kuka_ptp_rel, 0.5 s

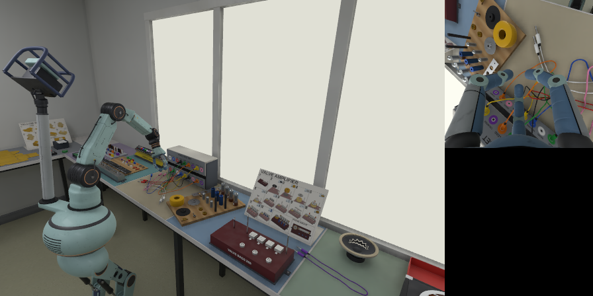R joints 7 24 99 -32 64 -50, 433 -178 198, -22 -47 -86, 42 75 -52, 24, tips 0 -20 147, 17 11 147, -17 10 146. Torso joints 284. Base. Camera -872 -1080 857, 89 33 -31, 35 -94 2

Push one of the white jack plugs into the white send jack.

PTP_REL {A1 2.53, A2 20.51, A3 -17.09, A4 8.76, A5 12.18, A6 18.92}
GRIP(24.1)
